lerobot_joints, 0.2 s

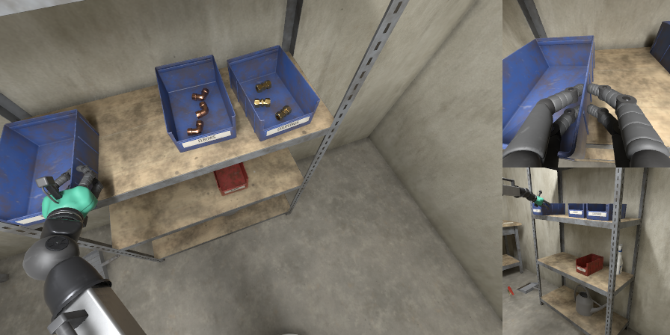R joints -74 135 165 -40 -34 140, 410 919 576, 58 69 -43, 75 -66 -6, 0, tips 19 -7 147, 18 8 147, -18 7 147, -18 -8 147. Torso joints 951. Camera 380 419 1097, 41 20 -89, 42 -91 -1
{"j1.pos": -73.8, "j2.pos": 134.9, "j3.pos": 164.6, "j4.pos": -40.4, "j5.pos": -34.2, "j6.pos": 139.7, "grip.pos": 0, "thumb_x.pos": 18.6, "thumb_y.pos": -7.2, "thumb_z.pos": 146.8, "index_x.pos": 18.4, "index_y.pos": 8.3, "index_z.pos": 146.9, "middle_x.pos": -18.4, "middle_y.pos": 7.4, "middle_z.pos": 146.7, "ring_x.pos": -18.4, "ring_y.pos": -8.2, "ring_z.pos": 146.6, "t1.pos": 950.6}

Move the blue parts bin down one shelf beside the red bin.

{"j1.pos": -73.8, "j2.pos": 134.9, "j3.pos": 164.5, "j4.pos": -40.5, "j5.pos": -34.2, "j6.pos": 139.7, "grip.pos": 0, "thumb_x.pos": 18.6, "thumb_y.pos": 18.2, "thumb_z.pos": 130.3, "index_x.pos": 18.4, "index_y.pos": -28.5, "index_z.pos": 120.9, "middle_x.pos": -18.4, "middle_y.pos": -30.3, "middle_z.pos": 120.3, "ring_x.pos": -18.4, "ring_y.pos": 29.3, "ring_z.pos": 120.5, "t1.pos": 950.6}
